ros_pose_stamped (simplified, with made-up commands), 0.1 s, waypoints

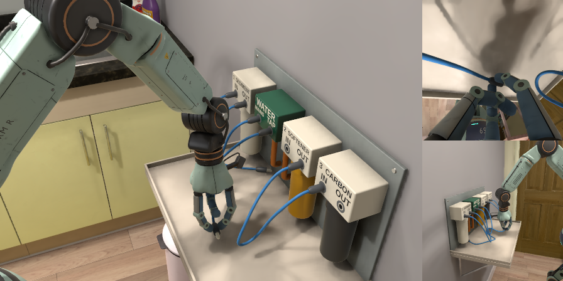R 433 140 885, -1 -26 -97, -3 -97 26, 21, tips 0 28 102, 12 6 149, -13 6 150. Camera 270 -487 1564, 20 79 -58, 97 -26 -2
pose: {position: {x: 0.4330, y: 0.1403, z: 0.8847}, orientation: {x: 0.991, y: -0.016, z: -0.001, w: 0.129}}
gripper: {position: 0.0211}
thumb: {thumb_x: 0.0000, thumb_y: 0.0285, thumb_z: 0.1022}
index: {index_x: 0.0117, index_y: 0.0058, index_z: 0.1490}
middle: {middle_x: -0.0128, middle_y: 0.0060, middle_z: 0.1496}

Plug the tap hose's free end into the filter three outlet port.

pose: {position: {x: 0.4085, y: 0.1261, z: 0.9247}, orientation: {x: 0.992, y: 0.019, z: 0.000, w: 0.124}}
gripper: {position: 0.0058}
thumb: {thumb_x: 0.0000, thumb_y: 0.0285, thumb_z: 0.1014}
index: {index_x: -0.0038, index_y: 0.0046, index_z: 0.1420}
middle: {middle_x: 0.0037, middle_y: 0.0044, middle_z: 0.1427}
